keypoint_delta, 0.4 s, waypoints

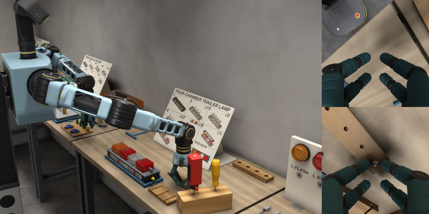R 85 776 1316, 0 100 1, 97 0 -24, 15, tips 18 -16 131, 19 16 131, -19 16 131, -19 -16 131. L -370 695 1737, 0 100 0, 6 0 100, 13, tips 18 14 131, 19 -15 131, -19 -14 131, -19 15 131. Base. Camera 1666, 0 33 94, 100 1 0

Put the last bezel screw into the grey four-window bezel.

R500500500515500496486500504t500509500i500492500m500492500r500506500 L500500500500500496500500505t500501500i500500500m500500500r500499500 B500500500
